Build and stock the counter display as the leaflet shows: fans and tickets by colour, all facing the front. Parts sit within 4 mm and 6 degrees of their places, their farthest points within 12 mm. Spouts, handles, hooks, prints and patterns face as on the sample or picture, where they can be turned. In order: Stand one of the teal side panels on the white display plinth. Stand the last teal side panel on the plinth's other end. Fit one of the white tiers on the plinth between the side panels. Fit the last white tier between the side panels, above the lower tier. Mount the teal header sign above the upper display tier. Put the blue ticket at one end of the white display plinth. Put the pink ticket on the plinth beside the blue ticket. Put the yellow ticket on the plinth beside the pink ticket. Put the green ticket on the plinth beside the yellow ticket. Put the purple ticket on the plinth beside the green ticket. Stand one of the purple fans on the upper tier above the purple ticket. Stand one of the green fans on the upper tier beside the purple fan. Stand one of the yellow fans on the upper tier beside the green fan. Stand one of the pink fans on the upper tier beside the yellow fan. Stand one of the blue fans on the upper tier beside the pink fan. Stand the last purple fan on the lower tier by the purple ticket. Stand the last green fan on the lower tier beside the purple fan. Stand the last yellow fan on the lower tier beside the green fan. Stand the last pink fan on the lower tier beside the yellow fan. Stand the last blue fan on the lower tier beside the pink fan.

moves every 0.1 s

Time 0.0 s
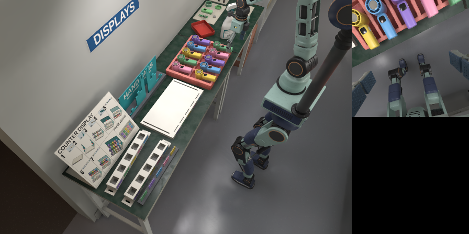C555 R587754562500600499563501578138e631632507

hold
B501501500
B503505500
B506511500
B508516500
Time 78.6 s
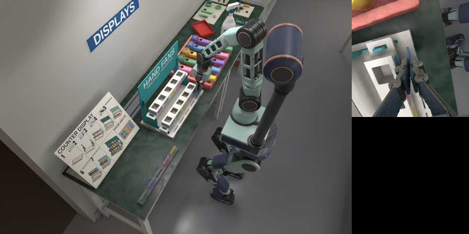C555 R534798513496600502588505452002e574662467

R499508500
R500510500
R500512500
R500507500
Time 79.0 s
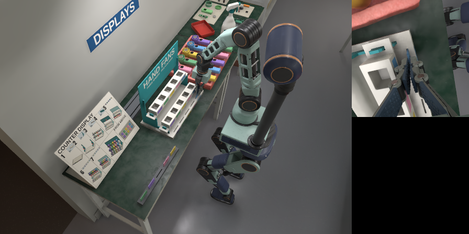C555 R534803513495600502587505452002e570663469

hold
hold
R500502500500500500510
hold
R500501500501500501505
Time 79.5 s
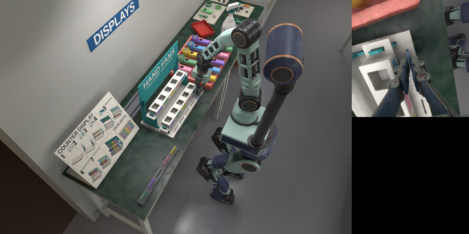C555 R534803513495600502588505452013e569664469

R499498500502500504500
R499497500502500504500
R500499500501500502500
hold
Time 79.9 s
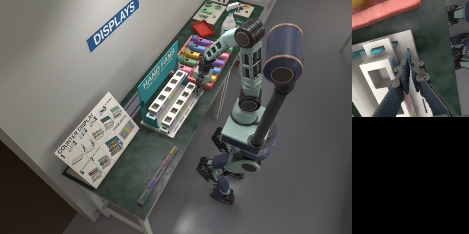C555 R534802513491600504587510452006e573663468

hold
hold
hold
hold
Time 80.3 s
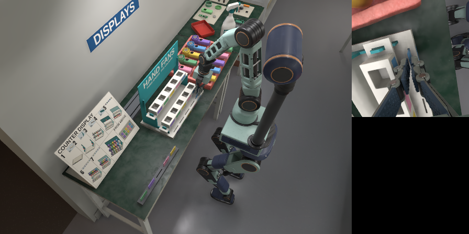C555 R534802513491599504587510452006e573663468

hold
R500493500
R500487499
R499485494
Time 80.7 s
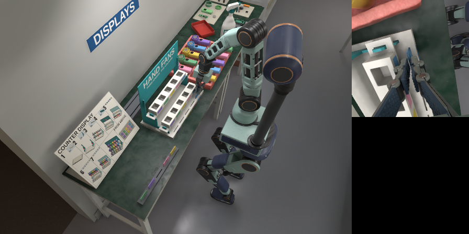C555 R534800513491599504587510452006e576662467

R496486486500500499500
R492491472499500497500
R488497458498500496536
R485501451497500495500
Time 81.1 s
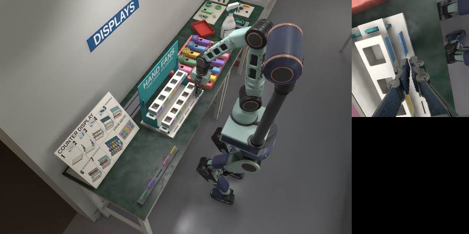C555 R531796502494600503587506452007e582661464

R483502450496500495500
R482503449496501494500
R481503449496501494500
R480502449496500494500
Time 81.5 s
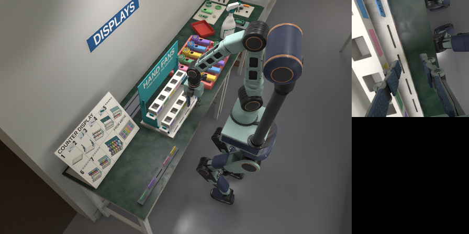C555 R523797480503600499587496451042e577662461

R479501450496500495500
R477500450496500496500e477505485
R477499452496500496500
R476498452
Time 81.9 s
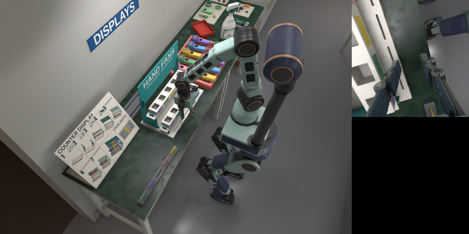C555 R516797461510599495587489452042e567664455

R476497453
R476496453499501500500
R474495453
R474494453
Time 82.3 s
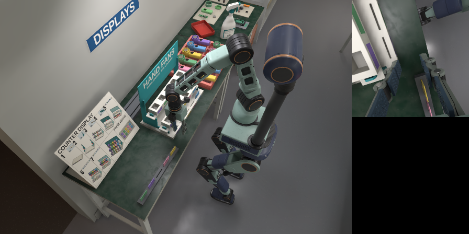C555 R504795438513599494586486451042e560667448

R475494454
R475494454
R475495454
R476498456
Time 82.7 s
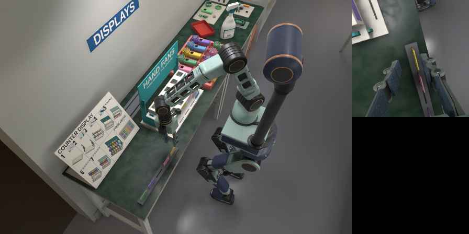C555 R493792418513599494586486451042e553671440

R479502461
R486506473
R493508487
R497506495
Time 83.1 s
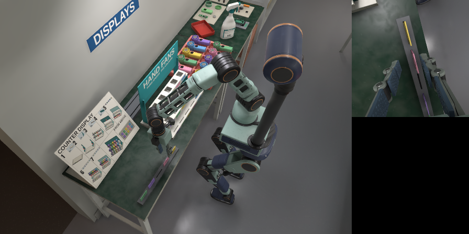C555 R487794406513599494586486451042e547676434

R499502499
hold
hold
R501502498501500502476
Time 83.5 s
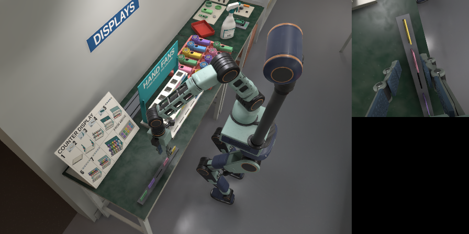C555 R486795405512599493586486451042e546677434

R503505495502500505500
R506510491504500508500
R506514489505501509500
R504515492503501506500
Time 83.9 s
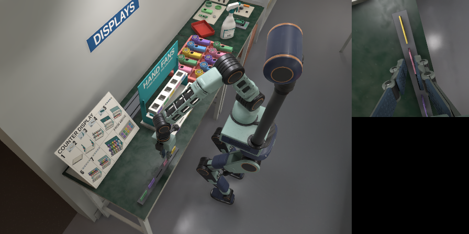C555 R488799402502600499587497450018e551675430

R502513497
R501508500501500501500
hold
R500500500500500500500
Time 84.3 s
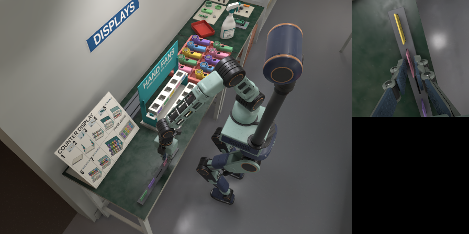C555 R489803401500600500587500450018e551676428

R499500500500500500482
hold
hold
hold
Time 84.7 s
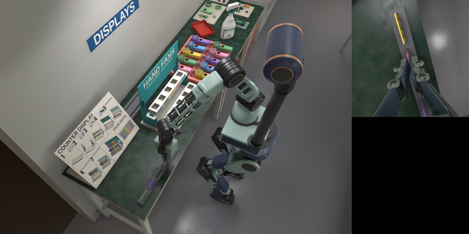C555 R489803401500600500587501450006e551676428

hold
hold
hold
hold
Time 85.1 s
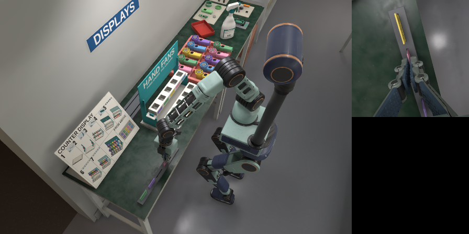C555 R489803401500600500587500450002e551676428

hold
hold
hold
hold
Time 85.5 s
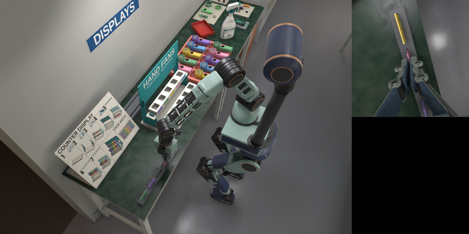C555 R489803401500600500587500450002e551676428

hold
hold
hold
hold
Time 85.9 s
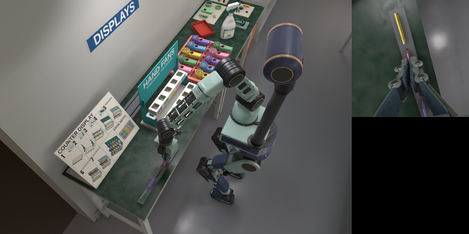C555 R489803401500600500587500450002e551676428

hold
hold
hold
hold
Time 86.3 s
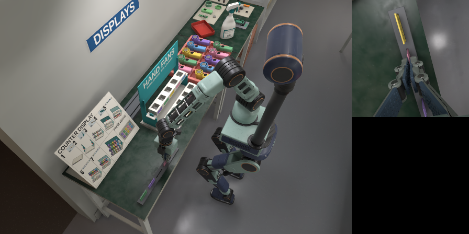C555 R489803401500600500587500450002e551676428

hold
hold
hold
hold
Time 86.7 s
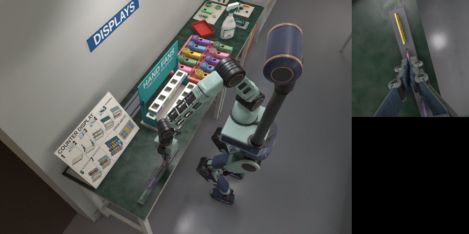C555 R489803401500600500587500450002e551676428

R500493500
R500484501
R499472501
R498465504
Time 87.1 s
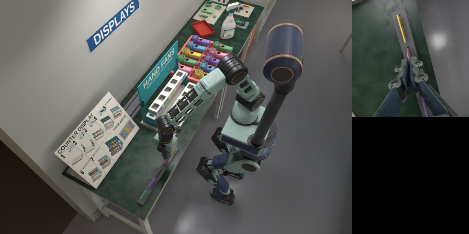C555 R489796402499600500587501450002e553674430

R497467515
R497476528
R503490541
R510501549
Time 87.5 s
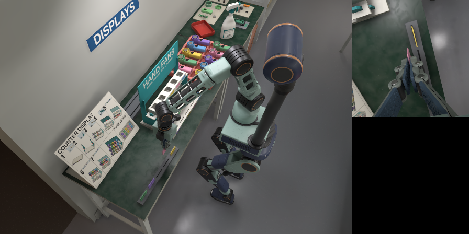C555 R488786413500600500587500450002e559669438

R516507553
R519508553
R521508552
R522508551
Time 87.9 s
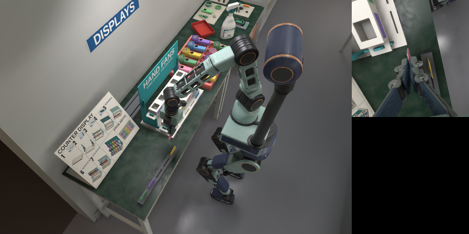C555 R495788432499600499587500450002e565665447

R523508552
R524507551
R525507551501500500500
R525506550502499501500
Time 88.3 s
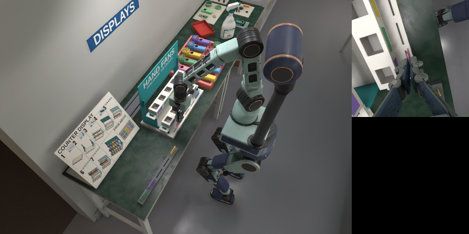C555 R506792458499600499587501450002e572663455

R525505549
R526504550
R527504551502500501500
R526503549502499501500
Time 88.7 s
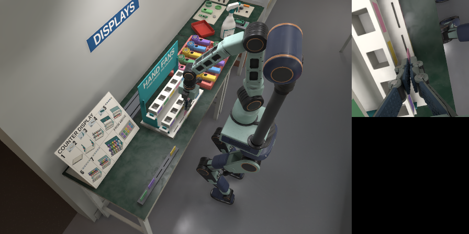C555 R517794479497600501587503451002e578661460

R525502547
R521501543502500500500
R515502532
R507504519
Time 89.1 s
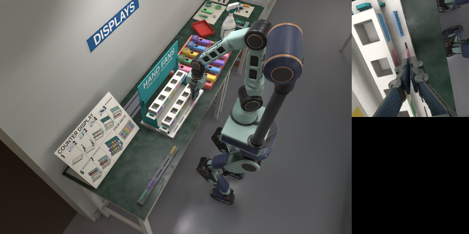C555 R526795497495600502587505452002e580661463

R502503509
R499501503
hold
hold
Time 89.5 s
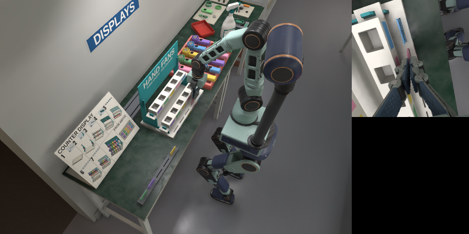C555 R527796499496600503587505452002e579661464

hold
hold
R499502499499500500500
R498504498
R498506498499499499500
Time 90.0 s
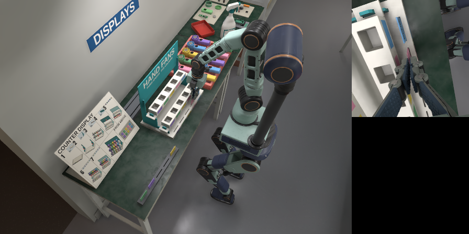C555 R526797499496600502587505452002e577661464

R499506498
R499506499
R500507500
R500510500
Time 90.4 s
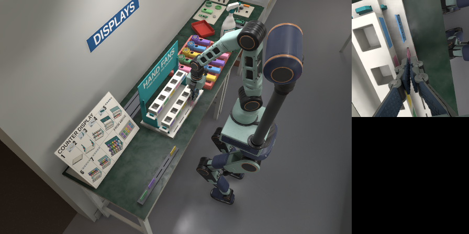C555 R526799498497600501588503452002e573662464

R500511500
R500507500
hold
hold
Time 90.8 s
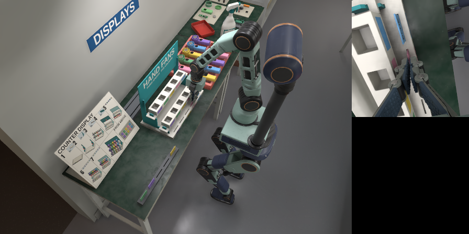C555 R526802498497600501588504452002e570663464

R500500500
R500500500500500500510
hold
R500500500500500501505
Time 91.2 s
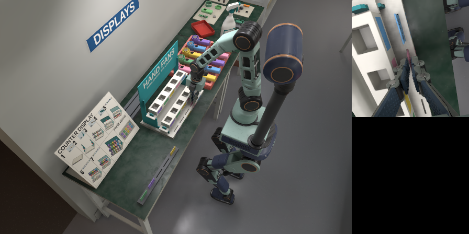C555 R526802498497600501588504452007e570663464

R499499500501500503500
R499498500502500504500
R500499500502500503500
R500500500
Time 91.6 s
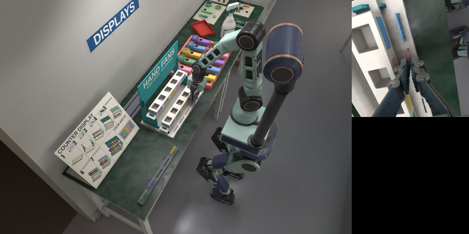C555 R526802498492600503587509452006e573662464

hold
hold
hold
hold
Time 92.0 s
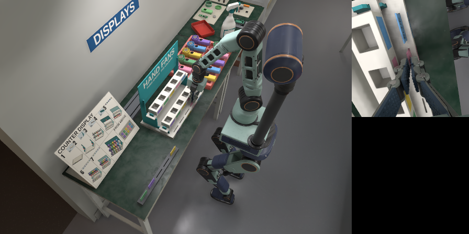C555 R526802498492600504587509452006e573662464

hold
hold
hold
hold
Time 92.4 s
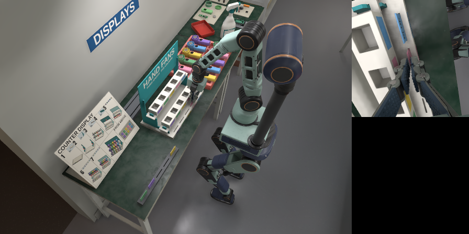C555 R526802498492600504587509452006e573662464

hold
hold
hold
hold
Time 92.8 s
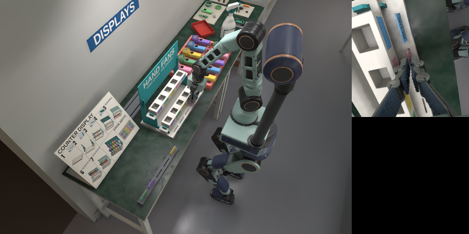C555 R526802498492600504587509452006e573662464

hold
R500493500
R500487499
R498483494
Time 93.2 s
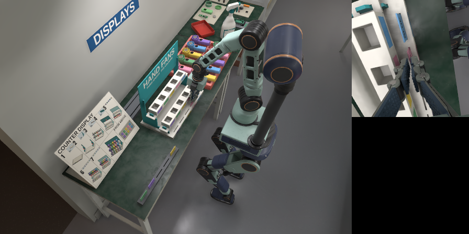C555 R526799498492600504588509453006e577662464

R494483485499501499500
R489487471498501496500
R486493459497500493536
R484497452496500492500
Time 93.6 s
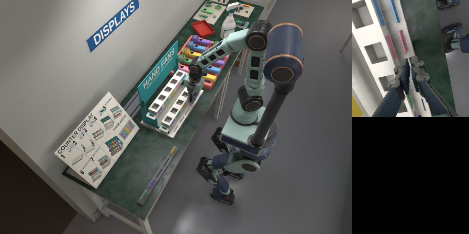C555 R522794486497600501588503452007e580661462

R485500449495500493500
R485502449495500493500
R484502449495501493500e475506484
R484501448496501494500
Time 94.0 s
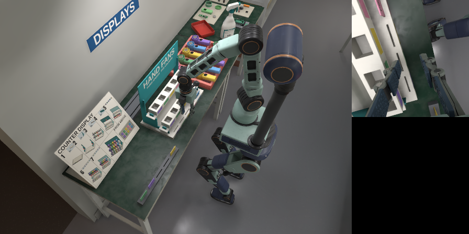C555 R515794465509600495587490451042e571663456

R483500448
R480497450498500499500
R477494453
R475494454
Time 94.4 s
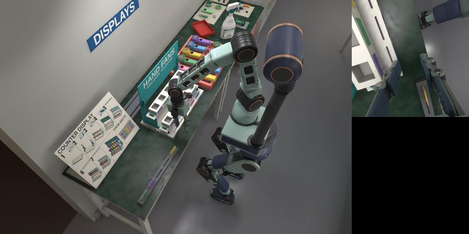C555 R507792443512599494586486451042e564665450

R475496453
R477501456
R480505462
R486508474
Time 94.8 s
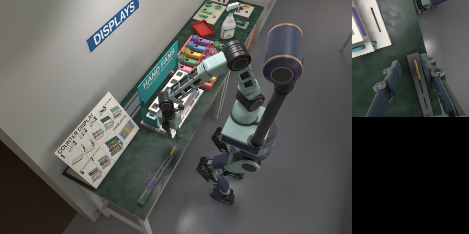C555 R497792424513599494586486451042e556669442

R492508486
R497505495
hold
hold
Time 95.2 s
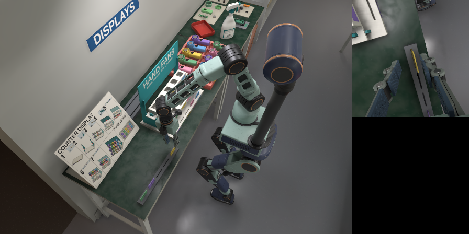C555 R495795421512599493586486451042e554671439

hold
R501503498501500502476
R503506495503500504500
R505511491504501507500
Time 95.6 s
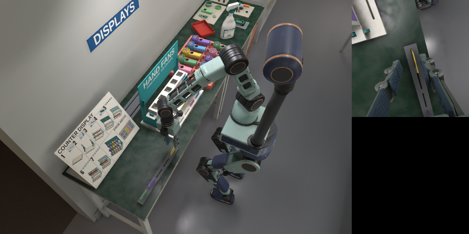C555 R495796420510599494587488451038e555671439

R505514489505501509500
R504515492504500507500
R502512496
R501508500
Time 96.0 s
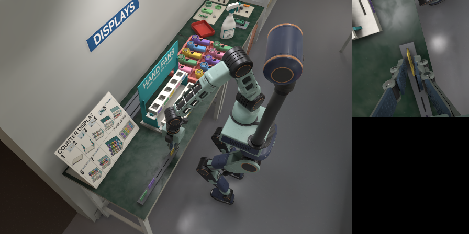C555 R497802416500600500587500450018e557671435

R500503500
hold
R500500500500500500483
R500500500
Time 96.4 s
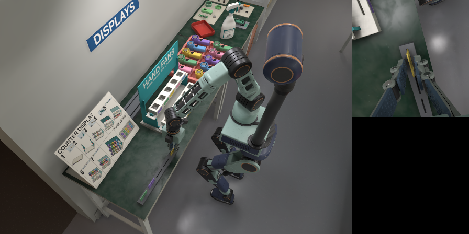C555 R497803416500600500587500450017e557671435

hold
hold
hold
hold
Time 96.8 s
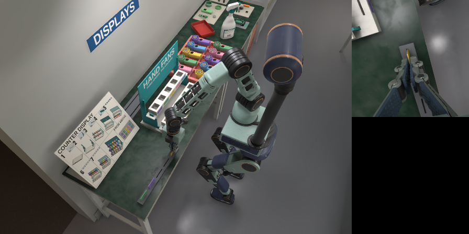C555 R497803416500600500587500450002e557671435

hold
hold
R500493500
R500486501
R502480504
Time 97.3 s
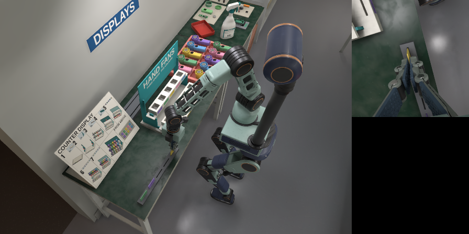C555 R497799417500600500587500450002e558670436

R504477511
R508482526
R510492540
R510500549
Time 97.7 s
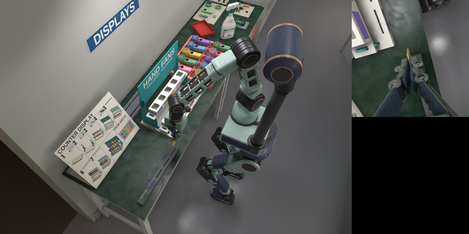C555 R501793429500600500587500450002e565666443

R508504552
R511504552
R514502552
R517500549501500501500
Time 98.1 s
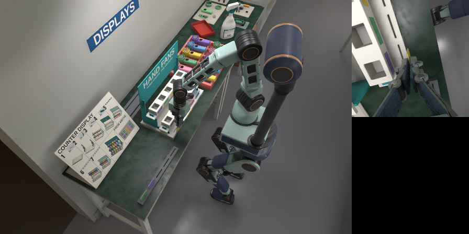C555 R506794452500600499587500450002e569664451

R519500550502500501500
R520500550502499502500
R520501549502499501500
R519502545502499501500
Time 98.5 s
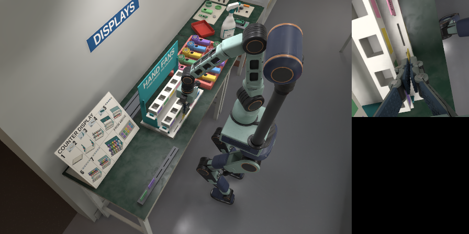C555 R514794473497600501587503451002e576662458

R517503540502499501500
R512503530
R506503518
R503503508
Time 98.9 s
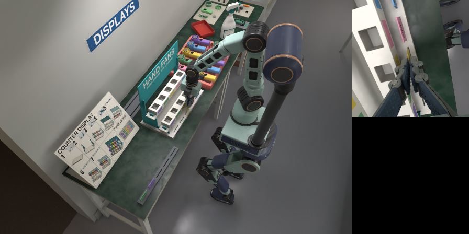C555 R519796484496600502588504452002e578661461

hold
R500500500
hold
hold
R498502498
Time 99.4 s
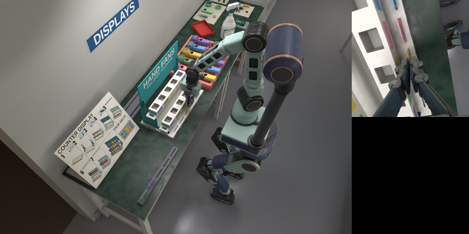C555 R519796484496600502588505452002e577662461

R497505497
R497506497500500499500
R498506498
R499506499
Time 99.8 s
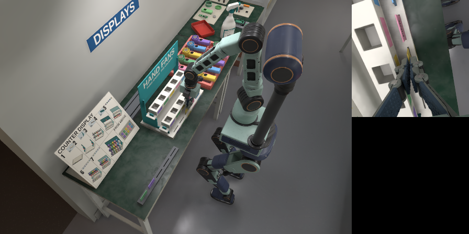C555 R518798483497600502588504452002e574662460

R500507500
R500510501
R500511501
R500508500
